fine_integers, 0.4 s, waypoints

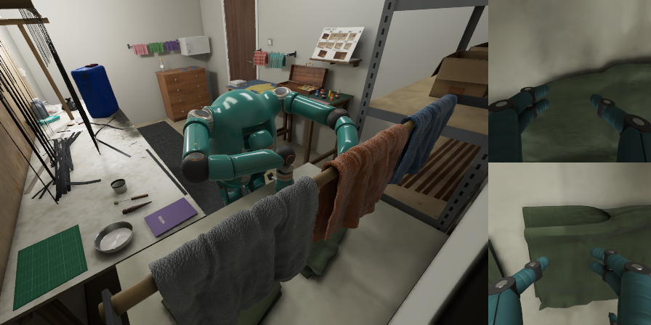R 412 -102 924, 6 -1 -100, -14 99 -1, 59, tips 0 -39 146, 12 38 147, -12 38 146. L 573 54 905, 11 1 -99, 0 -100 -1, 59, tips 0 39 145, 12 -37 146, -12 -37 146. Base. Camera 850 -570 1554, -70 46 -54, 58 81 -5
41233,-10220,92407,-2119,30737,-151,5938,0,-3892,14562,1152,3752,14657,-1152,3761,14648,57285,5437,90453,-31249,19,-1717,5938,0,3902,14522,1152,-3743,14625,-1151,-3749,14648,0,0,0

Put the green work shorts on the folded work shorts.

39104,-18,88656,-2164,31255,-78,5957,0,-3919,14564,1152,3736,14664,-1152,3800,14651,55274,887,87734,-31293,29,-143,5955,0,3930,14524,1152,-3781,14629,-1151,-3787,14651,-3,1,0
